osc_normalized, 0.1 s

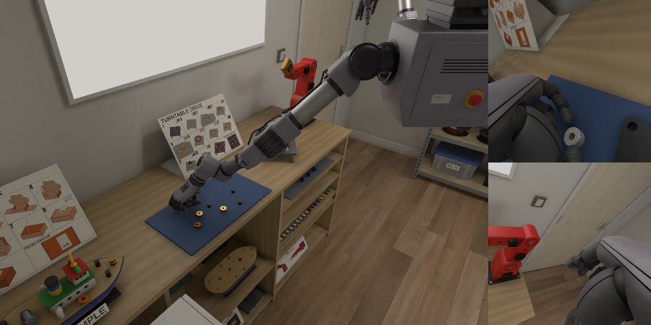R 622 38 644, 0 0 -100, 100 0 0, 96, tips 15 -12 123, 26 105 124, 5 106 125, -16 106 122, -40 102 103. L 102 802 15, 0 0 -100, 38 -93 0, 16, tips 16 -25 108, 23 -68 110, 5 -44 74, -11 -40 66, -27 -38 59. Base. Camera -902 567 891, 84 -1 -54, -1 -100 0

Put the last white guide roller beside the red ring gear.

[0.000, 0.000, 0.000, 0.000, 0.000, 0.000, -1.00, 0.000, 0.000, 0.000, 0.000, 0.000, 0.000, 0.000, 0.000, 0.000, 0.000, 0.000, 0.000, 0.000, 0.000, 0.000, 0.001, 0.001, -0.013, 0.000, 0.000, 0.000, 0.73, 0.000, 0.000, 0.000, 0.000, 0.010, 0.002, 0.000, 0.000, 0.000, 0.001, -0.002, 0.008, 0.000, 0.000, 0.000, 0.000, 0.000, 0.000]
